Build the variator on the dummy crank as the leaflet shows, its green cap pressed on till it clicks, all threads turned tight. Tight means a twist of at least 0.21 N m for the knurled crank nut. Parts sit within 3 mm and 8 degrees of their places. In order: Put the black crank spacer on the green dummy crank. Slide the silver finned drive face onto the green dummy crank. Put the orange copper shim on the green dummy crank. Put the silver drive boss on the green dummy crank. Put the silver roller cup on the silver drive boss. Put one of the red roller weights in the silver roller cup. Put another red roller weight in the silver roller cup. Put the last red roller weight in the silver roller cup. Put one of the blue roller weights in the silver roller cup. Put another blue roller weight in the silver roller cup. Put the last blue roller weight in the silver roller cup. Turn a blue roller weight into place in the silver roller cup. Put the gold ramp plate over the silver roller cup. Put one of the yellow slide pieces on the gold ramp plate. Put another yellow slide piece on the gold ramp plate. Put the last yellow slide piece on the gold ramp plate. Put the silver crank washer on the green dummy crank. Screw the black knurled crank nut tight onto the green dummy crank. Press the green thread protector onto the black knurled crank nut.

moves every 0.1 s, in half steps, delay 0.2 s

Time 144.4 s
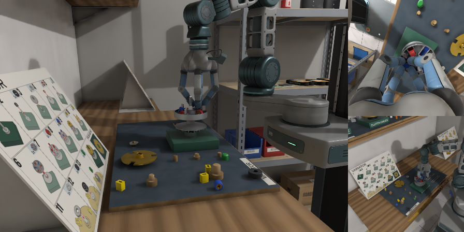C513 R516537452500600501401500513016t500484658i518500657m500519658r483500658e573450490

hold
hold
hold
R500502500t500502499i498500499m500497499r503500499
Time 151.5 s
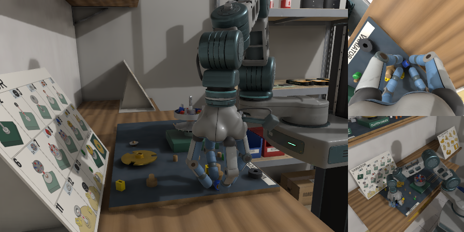C513 R520563375500600500403500477030t500476657i525500658m500524657r476500657e548466433

hold
Rt500505500i494500500m500495500r505500500
hold
Rt500505500i494500500m500495500r505500500
Rt500505500i494500500m500495500r505500500
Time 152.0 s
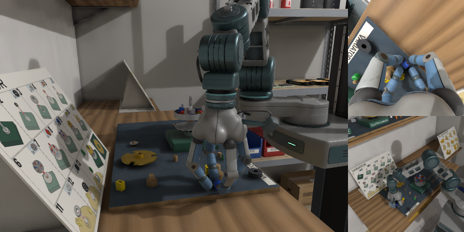C513 R521564375500600500402500478026t500478657i522500658m500522657r477500658e548466432

Rt500505500i494500500m500495500r505500500
Rt500505500i494500500m500495500r505500500
Ri494500500m500497500r505500500
Rt500501499i498500499m500498499r501500499
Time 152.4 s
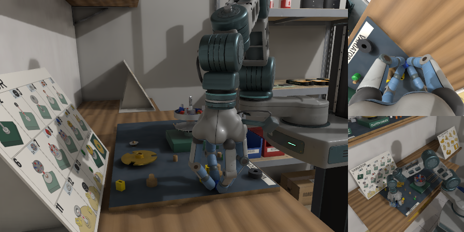C513 R520564375500600500402500478015t500484658i515500658m500517658r483500658e548466432

Rt500504498i493500496m500493497r506500497
Rt500505497m500492496
Ri493500496r506500497
hold
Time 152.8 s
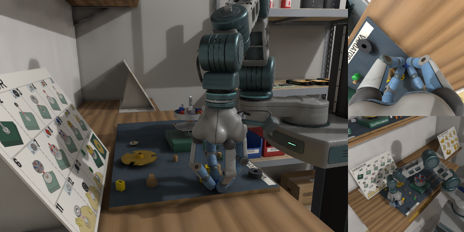C513 R520564375500600500402500478013t500484658i514500658m500516658r484500658e548466432

R498490501t500504498r506500497
R496472500
R471468498
R431480496
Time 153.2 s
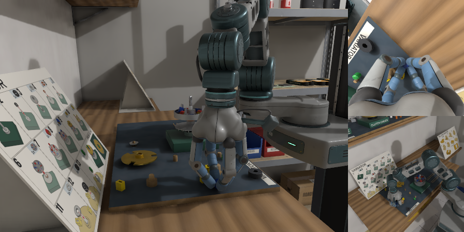C513 R520562375500600500402500478013t500485657i514500658m500516658r485500657e548466433

R412502495
R424520495
R452526497
R478522498
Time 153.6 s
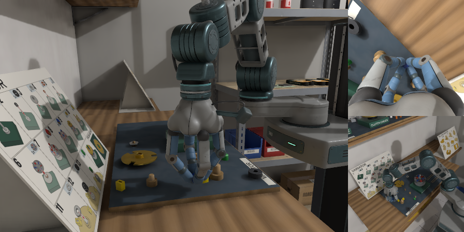C513 R508559374500600500402500478013t500485657i514500658m500516658r485500657e543468431

R493514499
R500506500
hold
hold
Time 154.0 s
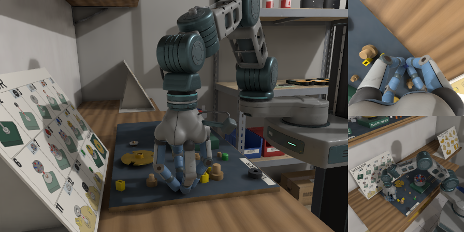C513 R502564374500600500403500478013t500485657i514500658m500516658r485500657e539471429

Rt500502499i497500498m500497498r503500498
Rt500499500i499500500m500499500r501500500
Rt500498500i502500500m500502500r498500500
Rt500496500i504500500m500504500r496500500
Rt500491500i511500500m500509500r491500500
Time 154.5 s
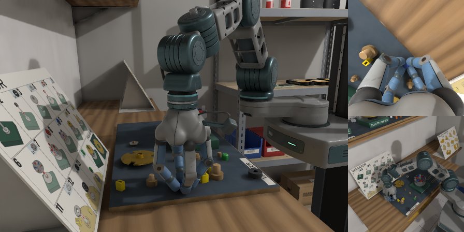C513 R502564374500600500402500478014t500484657i515500658m500517658r484500658e540471429

Rt500493500i509500500
Rm500505500r495500500
Rm500501500
R500492500e500506509
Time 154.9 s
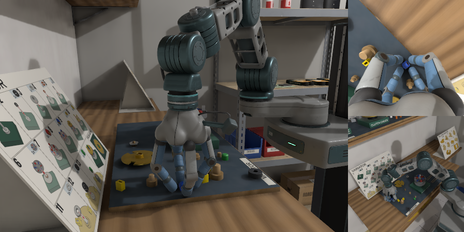C513 R502564374500600500402500478030t500476657i523500658m500524658r476500658e540471429

R500476500e503498510
R499468503500486500500
R500470500500462500500
R500476500500444500500
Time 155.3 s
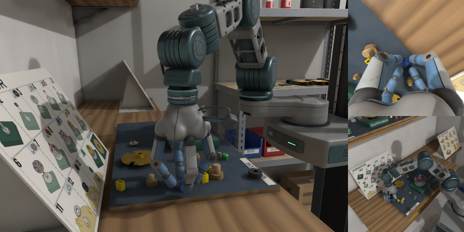C513 R502561374500600500403500477030t500476657i525500658m500525658r476500657e540471430

R500482500500436500500
R500490500500438500500
R500498500500446500500
R498506501500462500500
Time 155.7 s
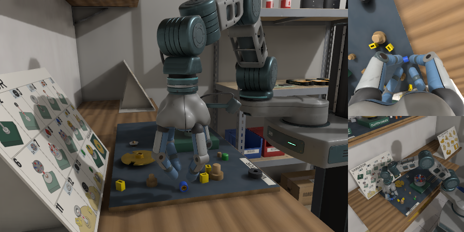C513 R502556374500600500420500440030t500476657i525500658m500525658r476500657e541470431

R500510500500482500500
R500510500
hold
R500500500500500500500
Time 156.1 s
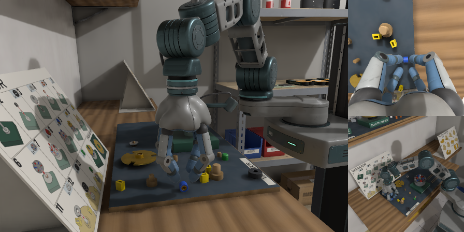C513 R502557374500600500436500423030t500476657i525500658m500525658r476500657e540470431

R500500500
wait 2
R500512500500494500500
R500524500500490500500
R500528500500492500500
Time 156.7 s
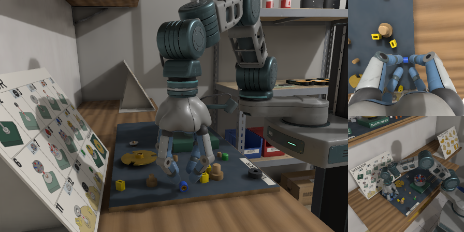C513 R502558374500600500436500423030t500476657i525500658m500525658r476500657e540470431

R500524500
R500514500
hold
hold
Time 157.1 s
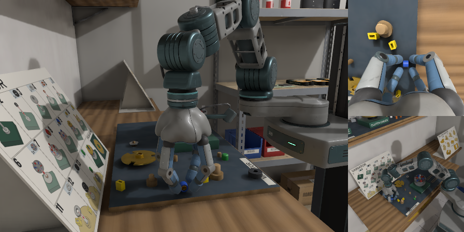C513 R502564374500600500440500420030t500476657i525500658m500525658r476500657e540472430

hold
Rt500505500i494500499m500494499r505500500
hold
Rt500505500i494500500m500494500r505500500
Rt500505500i495500500m500495500r505500500
Rt500505500i496500500m500496500r505500500
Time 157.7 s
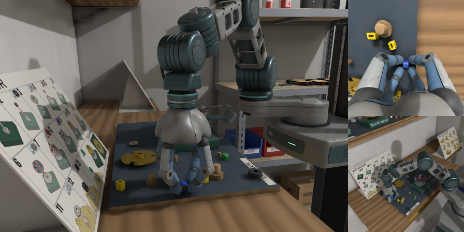C513 R502564374500600500440500420023t500479657i521500657m500521657r479500658e539472430

Rt500499500i495500500m500499500r501500500
Rt500502499i496500498m500496498r504500498
Rt500504497i494500496m500493496r507500496
Ri495500497m500494497r506500497
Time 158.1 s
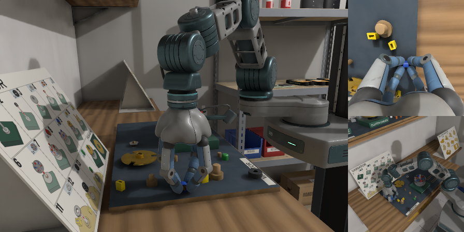C513 R502564374500600500440500420018t500482658i518500658m500518658r481500658e539472430

Rt500503499i496500498m500496498
R501490502
R501472502
R503452521500512500500
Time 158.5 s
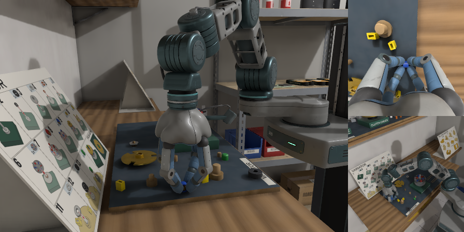C513 R502564374500600500440500420016t500482657i517500657m500517657r482500658e539472430

R506436552500530500500
R510430582500550500500
R512432594502564499500i495500498m500495498
R512436594502570499500t500504498r506500497
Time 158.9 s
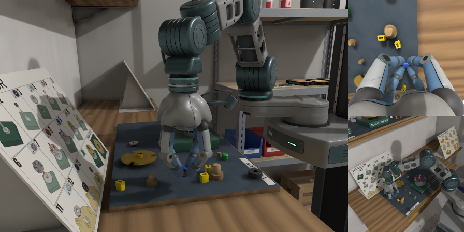C513 R503555379500600500432500426017t500482658i517500657m500517657r482500658e542467435

R514440589502574499500i494500497m500494497e532470581
R513444587500576500500
R512444585499574498500
R512446585501574497500
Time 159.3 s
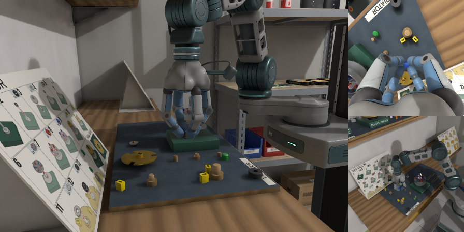C513 R505542396499600500408499461016t500482657i517500657m500517657r482500657e549458453

R510450591502574499500
R511468597502570499500
R513500601502564499500
R510524591500552500500
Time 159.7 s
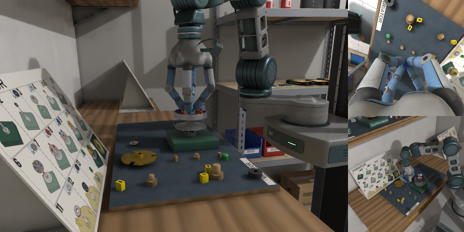C513 R507531414499600500401499516016t500483657i517500657m500517657r482500657e557453469

R510530570500534500500
R507526544502518499500
R503520521502508499500
R499512507
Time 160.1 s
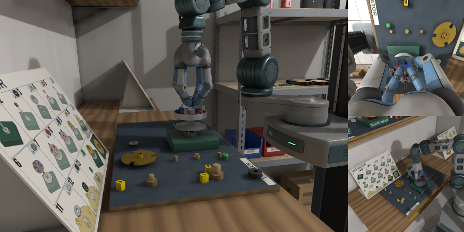C513 R510532436499600500418499558016t500483657i517500657m500517657r482500657e565451481

hold
R500502500
hold
hold
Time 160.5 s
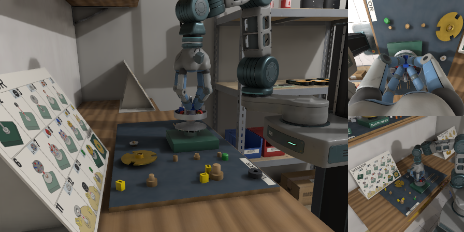C513 R510535439500600501421499561016t500483657i517500657m500517657r482500657e565451482

hold
R501508497
R501516497
R501516497
R500512500
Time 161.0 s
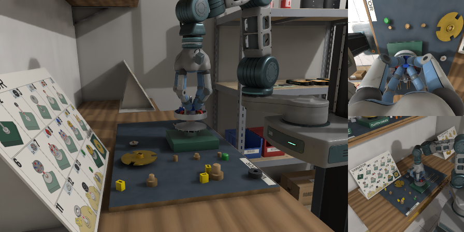C513 R511536439500600501420499561016t500483657i517500657m500517657r482500657e565451482

hold
hold
hold
Rt500502499i497500499m500497499r503500499
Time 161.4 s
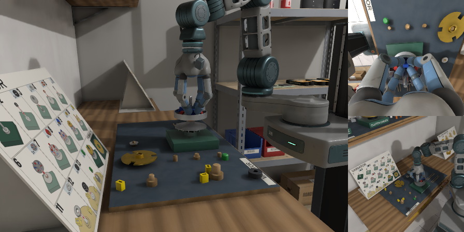C513 R511538438500600501420499561016t500483657i517500657m500517657r482500657e564451481

Rt500501500i499500500m500501500r501500500
Rt500498500i502500500m500502500r498500500
hold
hold
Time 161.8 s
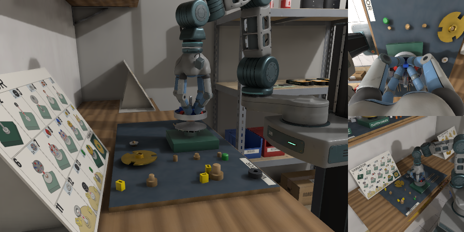C513 R511538439500600501420499561017t500482657i518500657m500518657r482500658e564451481

hold
hold
hold
hold
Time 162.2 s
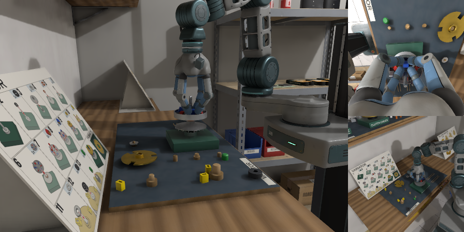C513 R511538439500600501420499561019t500481657i519500657m500519657r481500657e564451481

R500486500t500486500i514500500m500514500r485500500
R500468500t500471499i530500499m500530499r470500499
R500446500t500469500i536500500m500536500r464500499
R500434500t500477500i525500500m500525500r475500500
R500446500499500498500r488500500
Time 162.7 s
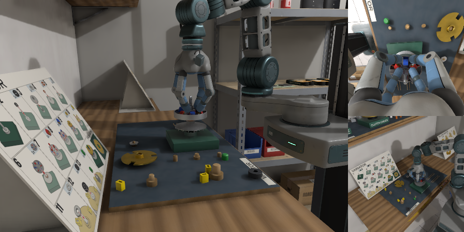C513 R511535439500600501420499561043t500468657i530500657m500530657r469500657e565451482

R500466500
R500484500m500501500
hold
hold
